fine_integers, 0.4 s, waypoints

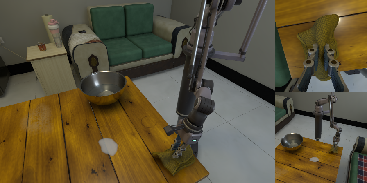R 512 -23 668, 16 -23 -96, -83 -56 0, 9. Camera 888 -43 1227, -76 -27 -60, -33 94 -1
51241,-2295,66846,26410,-13942,3848,921

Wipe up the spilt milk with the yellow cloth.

54895,-7732,70710,25744,-13581,5272,510
